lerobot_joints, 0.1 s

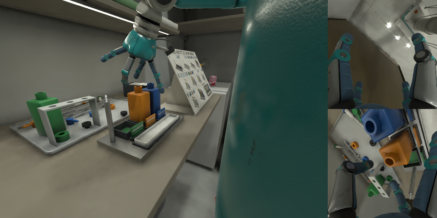R joints 59 99 -53 136 -104 69 132, 406 -375 167, 47 -4 -88, -25 95 -17, 48, tips 0 -31 123, 96 0 108, 0 31 123, -96 0 109. L joints 85 96 -58 114 -66 103 -48, 357 397 278, 0 0 -100, 0 -100 0, 126, tips 0 73 123, 73 0 123, 0 -73 123, -73 0 123. Torso joints 476. Base. Head -60 20. Camera 123 -81 219, 47 -81 -35, -86 -51 0
{"right_j1.pos": 59.3, "right_j2.pos": 99.2, "right_j3.pos": -53.3, "right_j4.pos": 135.6, "right_j5.pos": -104.0, "right_j6.pos": 68.7, "right_j7.pos": 131.9, "right_grip.pos": 38, "right_thumb_x.pos": 0.0, "right_thumb_y.pos": -31.1, "right_thumb_z.pos": 123.0, "right_index_x.pos": 96.0, "right_index_y.pos": 0.0, "right_index_z.pos": 108.5, "right_middle_x.pos": 0.0, "right_middle_y.pos": 30.8, "right_middle_z.pos": 123.4, "right_ring_x.pos": -95.9, "right_ring_y.pos": 0.0, "right_ring_z.pos": 108.6, "left_j1.pos": 84.7, "left_j2.pos": 95.8, "left_j3.pos": -58.2, "left_j4.pos": 113.9, "left_j5.pos": -66.2, "left_j6.pos": 103.0, "left_j7.pos": -48.2, "left_grip.pos": 100, "left_thumb_x.pos": 0.0, "left_thumb_y.pos": 72.7, "left_thumb_z.pos": 123.1, "left_index_x.pos": 72.8, "left_index_y.pos": 0.0, "left_index_z.pos": 123.1, "left_middle_x.pos": 0.0, "left_middle_y.pos": -72.8, "left_middle_z.pos": 123.1, "left_ring_x.pos": -72.8, "left_ring_y.pos": 0.0, "left_ring_z.pos": 123.1, "t1.pos": 475.7, "forward.pos": 0.0, "left.pos": 0.0, "turn_left.pos": 0.0, "pan.pos": -59.5, "tilt.pos": 20.5}

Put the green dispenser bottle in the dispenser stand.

{"right_j1.pos": 66.8, "right_j2.pos": 87.1, "right_j3.pos": -55.6, "right_j4.pos": 130.2, "right_j5.pos": -105.2, "right_j6.pos": 82.4, "right_j7.pos": 117.8, "right_grip.pos": 39, "right_thumb_x.pos": 0.0, "right_thumb_y.pos": -30.4, "right_thumb_z.pos": 123.0, "right_index_x.pos": 96.0, "right_index_y.pos": 0.0, "right_index_z.pos": 108.4, "right_middle_x.pos": 0.0, "right_middle_y.pos": 31.1, "right_middle_z.pos": 123.5, "right_ring_x.pos": -95.6, "right_ring_y.pos": 0.0, "right_ring_z.pos": 108.9, "left_j1.pos": 84.7, "left_j2.pos": 95.8, "left_j3.pos": -58.2, "left_j4.pos": 113.8, "left_j5.pos": -66.2, "left_j6.pos": 103.0, "left_j7.pos": -48.3, "left_grip.pos": 100, "left_thumb_x.pos": 0.0, "left_thumb_y.pos": 72.7, "left_thumb_z.pos": 123.1, "left_index_x.pos": 72.8, "left_index_y.pos": 0.0, "left_index_z.pos": 123.1, "left_middle_x.pos": 0.0, "left_middle_y.pos": -72.8, "left_middle_z.pos": 123.1, "left_ring_x.pos": -72.8, "left_ring_y.pos": 0.0, "left_ring_z.pos": 123.1, "t1.pos": 475.7, "forward.pos": -0.1, "left.pos": 0.0, "turn_left.pos": 0.0, "pan.pos": -59.5, "tilt.pos": 20.5}
